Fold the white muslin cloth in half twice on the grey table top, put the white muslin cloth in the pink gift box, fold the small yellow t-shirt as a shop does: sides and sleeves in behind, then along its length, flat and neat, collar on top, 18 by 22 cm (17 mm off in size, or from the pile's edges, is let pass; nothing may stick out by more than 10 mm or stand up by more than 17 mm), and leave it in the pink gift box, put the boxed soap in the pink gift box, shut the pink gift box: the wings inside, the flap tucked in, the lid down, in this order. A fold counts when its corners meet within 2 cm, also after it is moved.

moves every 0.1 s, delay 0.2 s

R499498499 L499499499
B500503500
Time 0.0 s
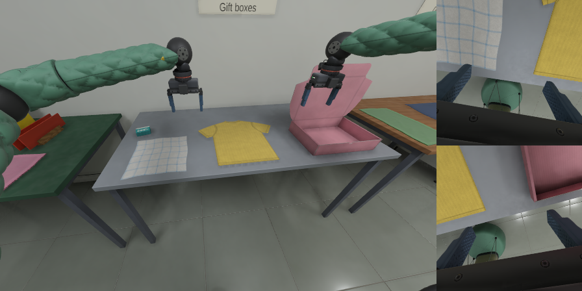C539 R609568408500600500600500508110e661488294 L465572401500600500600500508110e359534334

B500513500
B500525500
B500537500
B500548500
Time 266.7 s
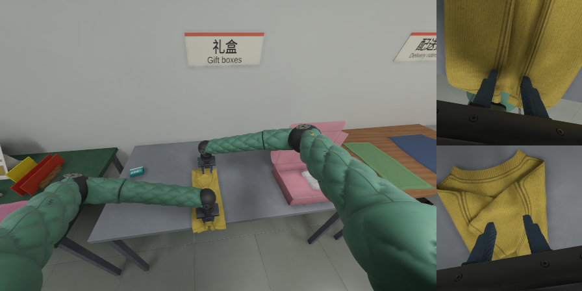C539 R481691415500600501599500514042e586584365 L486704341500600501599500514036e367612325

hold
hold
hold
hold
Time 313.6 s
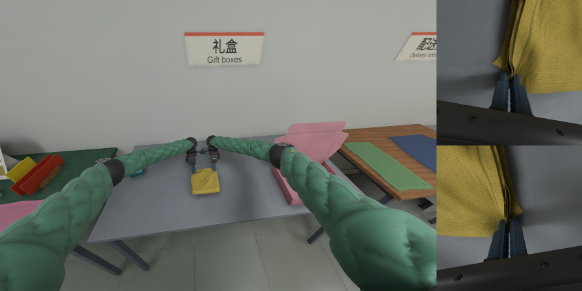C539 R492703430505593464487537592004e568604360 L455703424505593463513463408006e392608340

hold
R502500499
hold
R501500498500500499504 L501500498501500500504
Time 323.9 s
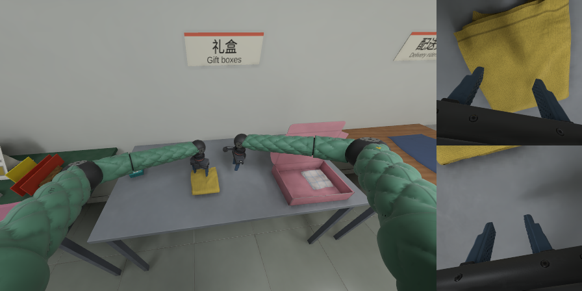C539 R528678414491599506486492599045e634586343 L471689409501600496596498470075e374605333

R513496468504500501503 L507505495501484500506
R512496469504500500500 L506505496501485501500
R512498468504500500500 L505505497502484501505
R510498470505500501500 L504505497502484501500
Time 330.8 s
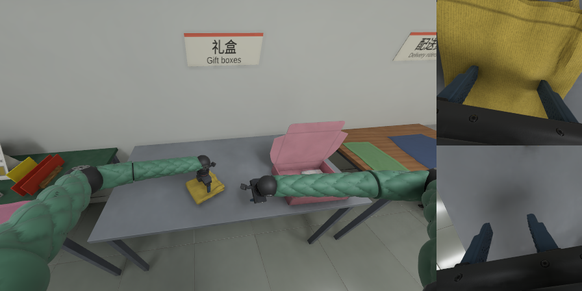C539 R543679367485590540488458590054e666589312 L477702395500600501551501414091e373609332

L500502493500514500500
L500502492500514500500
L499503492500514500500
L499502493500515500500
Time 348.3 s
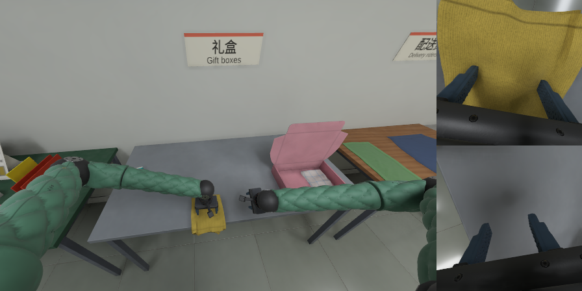C539 R540681357484583554488444582057e666596308 L483702351500600500400500491091e368599333

R481510469516499502500
R482510472517499502500 L499501499
R481510473517500503505
R481511473517500503500e481536494
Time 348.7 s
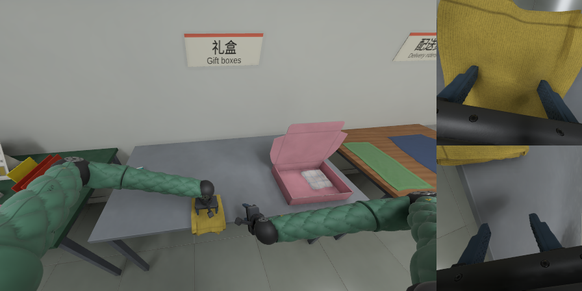C539 R533686344481568571489427568060e662610304 L483702352500600500400500491091e368599334

R480512472517500502500e478537495
R480513475517500502500e477537495
R479514476517500503504e475537493
R480513479517500503500e475533494
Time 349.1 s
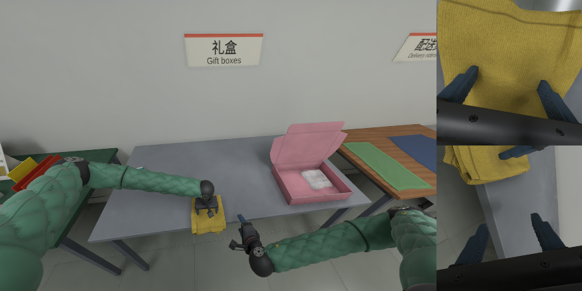C539 R524692331479546586493411546065e652630300 L483702352500600500400500491091e368599334

R482512483516500502500e476529495
R482513487516500502500e475528497
R482512492517500502500e474526499
R481512495517500502500e473524500
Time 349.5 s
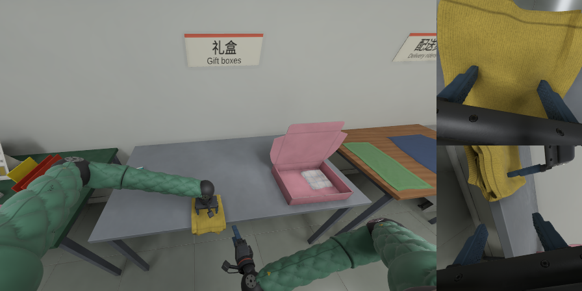C539 R517697324478526594496404526069e645641298 L483703352500600500400500491091e369599334

R481513495517500502500e472522501
R484512496516500502500e473520501
R486510497515499502500e476517501
R490507497512499502500e481513501
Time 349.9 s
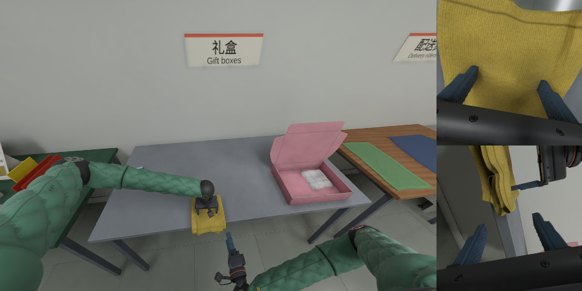C539 R509703322477499597499400499069e631653297 L484702352500600500400500491091e369599334

R494503498509500501500
R497501499
hold
hold
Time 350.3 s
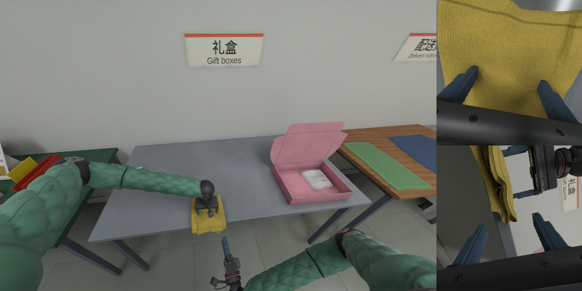C539 R506706321477483596502402483069e625657297 L484702352500600500400500491091e369599334

hold
hold
R500499500
hold
R500499500
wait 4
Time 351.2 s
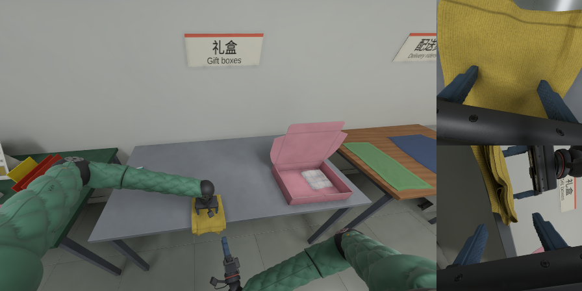C539 R506706321477483596502401483069e625657297 L484702352500600500400500491091e369599334

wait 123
R499499504
R498498510500500501500
R497497516
R496496518
R496496519e496495512
R496495520501500500495e496494513
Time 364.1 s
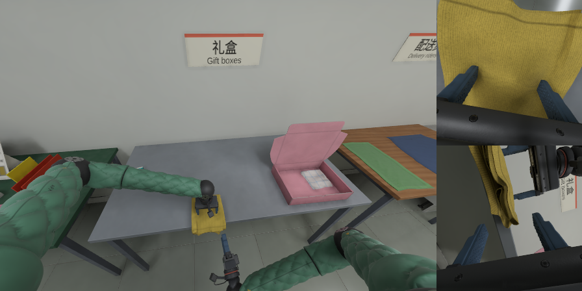C539 R505706326477483596503401483069e625656299 L484702352500600500400500491091e369599334

R497491518e498494511
R498488515e501494509
R498488510500500500495e501495507
R499490505e501496505
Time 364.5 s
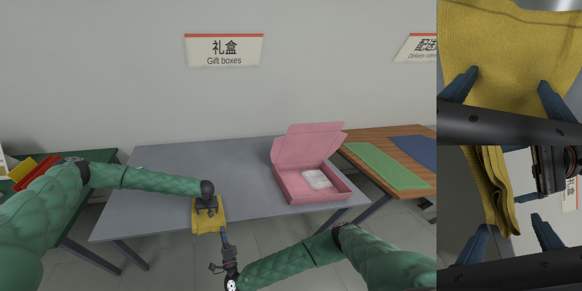C539 R503703334477482596503402482064e625654303 L484702352500600500400500491091e369599334

R499493501500500500495e500497503
R500495499
R500497499500500500495
hold
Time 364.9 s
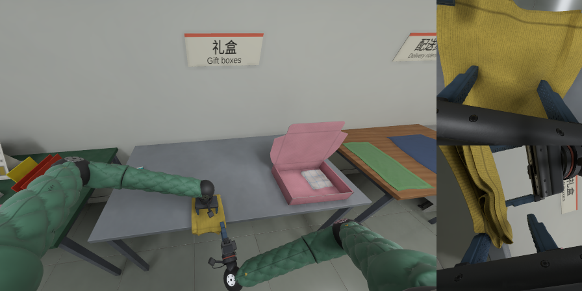C539 R503700337477482596503402482054e625653304 L484702352500600500400500491091e369599334

R499499499500500500496
hold
hold
hold
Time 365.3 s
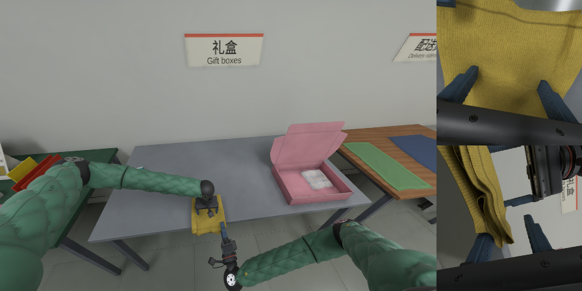C539 R503700337477482596503402483045e625653303 L484702352500600500400500491091e369599334

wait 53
R500501499500500500495
R499503499
R499504500
R499504500500500500495
R500504500
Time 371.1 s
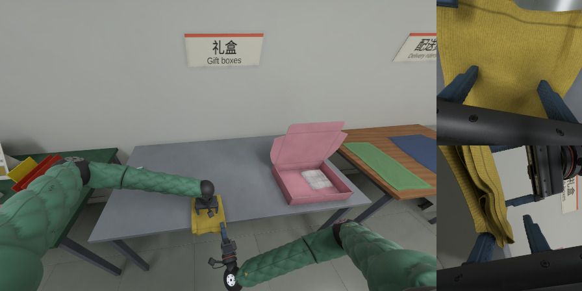C539 R503701336477482596503402483040e625653303 L484702352500600500400500491091e369599334

R500504500500500500495
R500503500
R500503500500500500495
R500502500
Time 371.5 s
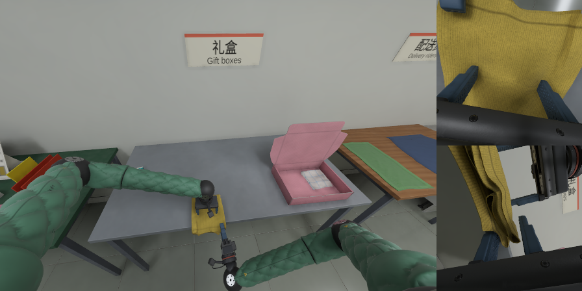C539 R503703337477482596503402483030e624654303 L484702352500600500400500491091e369599334

R499500500500500500495
R499499499
R500499499500500500495
R500499499
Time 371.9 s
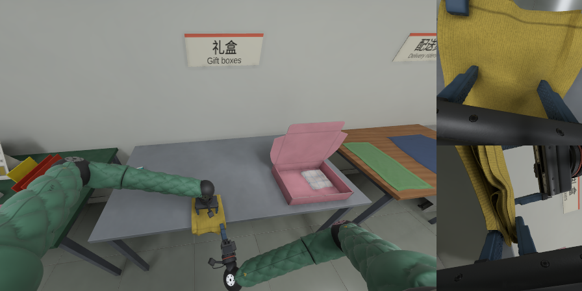C539 R503704337477483596503402483020e624654303 L484702352500600500400500491091e369599334

R500499499500500500495
hold
R500499499500500500497
hold
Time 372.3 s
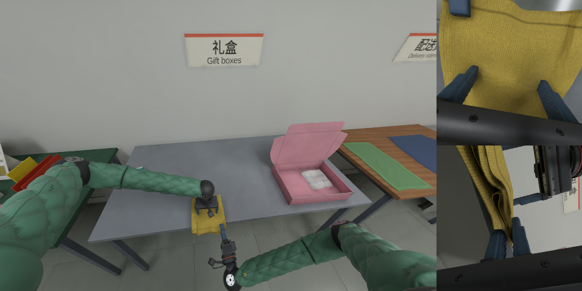C539 R503704337477483596503402483010e624654303 L484702352500600500400500491091e369599334

R499499499500500500497
hold
hold
hold
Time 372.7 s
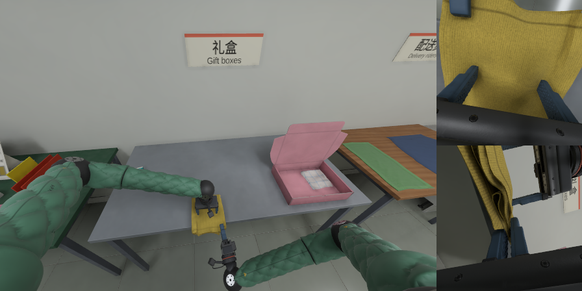C539 R503704337477483596503402483006e624654302 L484702352500600500400500491091e369599334

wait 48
L499488499
L499476498500500500497
L499471498503498497500
L497475497507495494496
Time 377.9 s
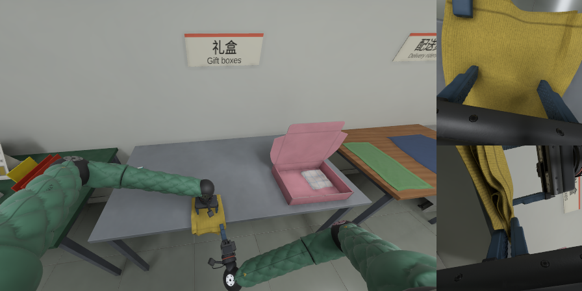C539 R503704337477483596503401483006e624654302 L484699352500600500400500491091e369599334

L494481495510492492500
L491487491511491491500
L488490488512491490500
R500499500 L486490486512491489496
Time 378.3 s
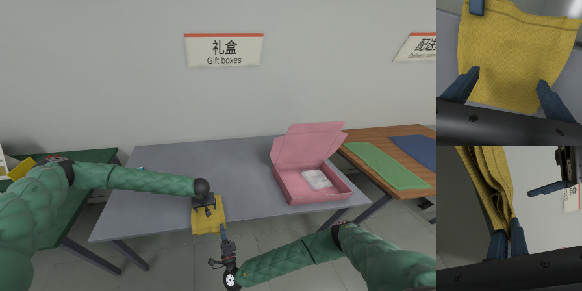C539 R503704337477483596503402483006e624654302 L482690350508599510402510483087e361596330

L486490485512491489500
L486490483513491489500
L487492483513491490500
L488493482512491490497
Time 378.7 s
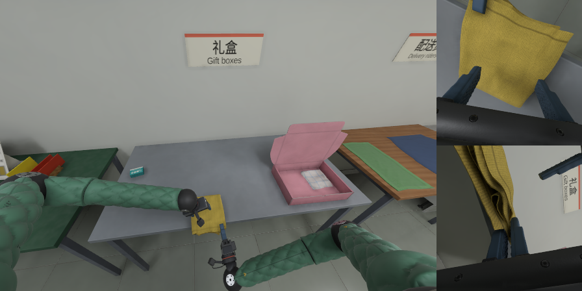C539 R503704337477483596503401483006e624654303 L477686345520593529408528474083e347600316

L490495483512490489500
L493496483513490489500
L496499484513491490500
L497501484513491490496
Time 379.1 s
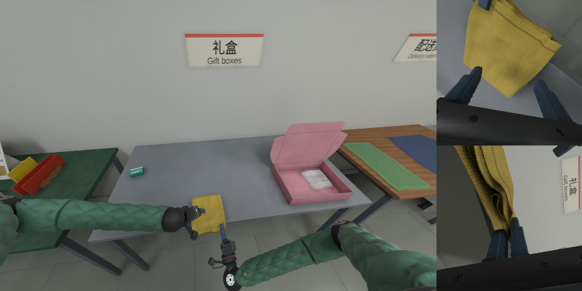C538 R503704337477483596503401483006e625654303 L472684338528583548418547468080e337607299

L499501483513491490500
L499502482513491490500e496523468
L500503481513491489500
L499504481513490489500
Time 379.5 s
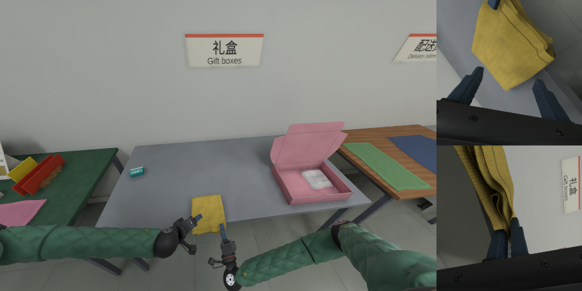C538 R503704338477483596503401483006e625654303 L471685332532568566430564468076e332617283

L499505480512490490500
L500505481512491490496
L501505482513491490500
L501505485513491490494
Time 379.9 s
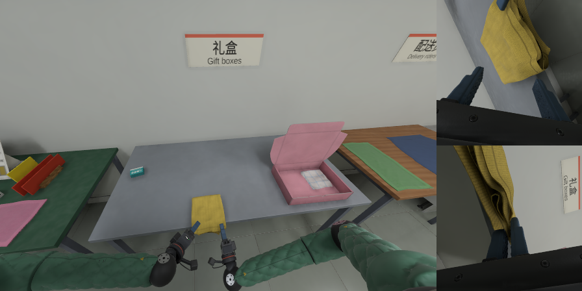C538 R503704338477483596503401483006e625654303 L470687324531550581445579472076e332627270

L501506487513490490500
L501506489513490489500e514523485
L501508491513491489500
L502511493513491490500
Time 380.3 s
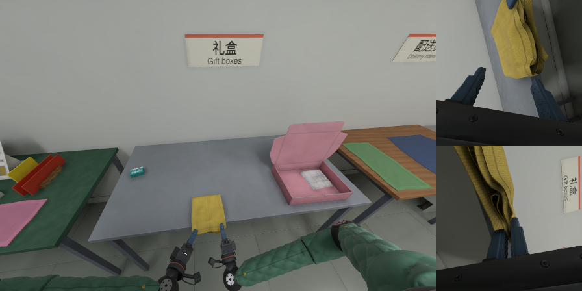C538 R503704338477483596503401483006e625654304 L470690318524528593463591482070e337640257

L503515494513490490500
L504518495512490490500
L504519496512491490500
L505520497512491490500
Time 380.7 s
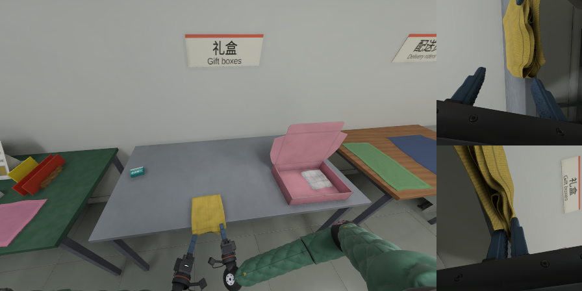C538 R503704338477483596503401483006e624654304 L471696316513507599479598496070e346651252

L504520499512491490500e530527498
L504519502512491490500e531526501
L503513507509493492500
L502507509506495495500
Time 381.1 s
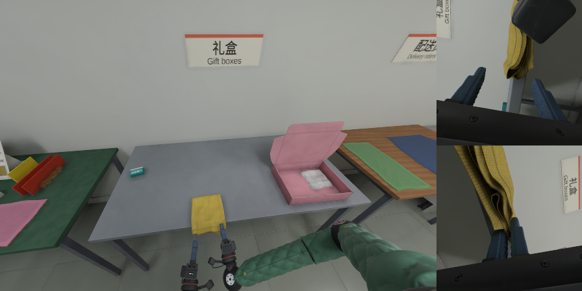C538 R503704338477483596503401483006e624654304 L472705316500488599493599512070e357661250

L500502507503497497500
hold
hold
hold
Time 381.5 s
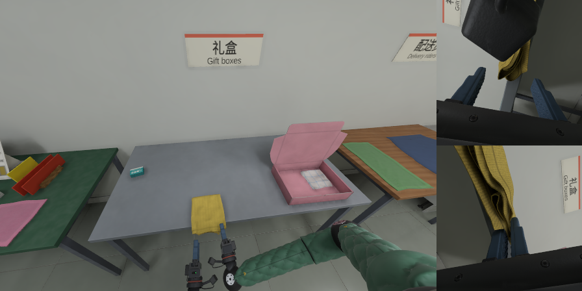C538 R503704338477483596503401483006e624654304 L472707318495483598498599517070e362665251

L500499499
hold
L500500500
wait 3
L499498504
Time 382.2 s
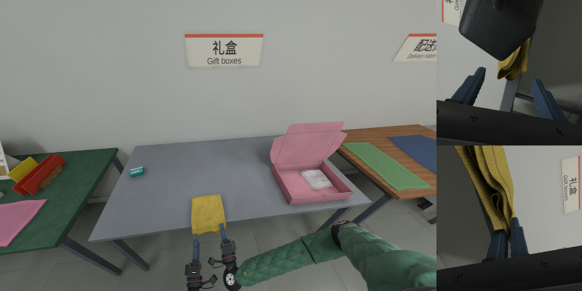C538 R503704338477483596503401483006e624654304 L472707319495483598498599517070e362665251

L499497509
L498497514
L498497517
L497495518e499496512
L498493518500500500495
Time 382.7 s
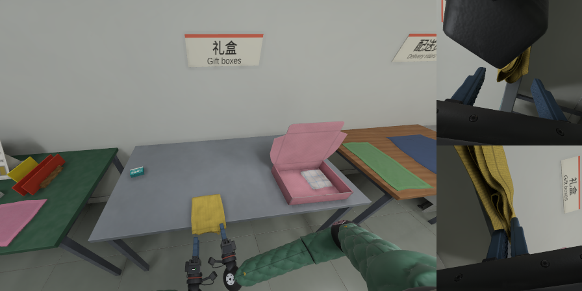C538 R503704338477483596503401483006e624654304 L471706323495483598498599517070e361664253

L498490516
L498488513
L499488508500500500495
L500490503
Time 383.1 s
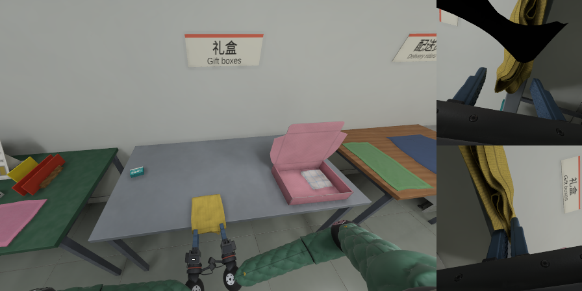C538 R503704338477483596503401483006e624654303 L470704331495483598498599517065e360662256

L500493501500500500495
L500496501
L500499501500500500495
L500501500
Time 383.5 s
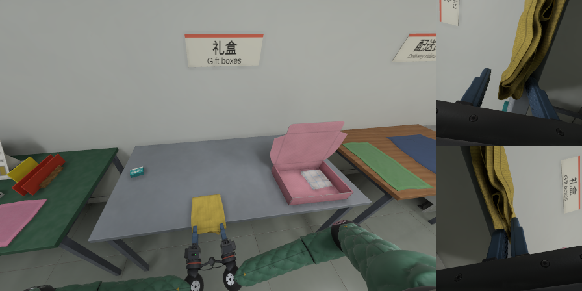C538 R503704338477483596503401483006e624654304 L470701332495483598498599517055e359662257

L500502500500500500495
L500504500
L500506500501500500495
L500506500
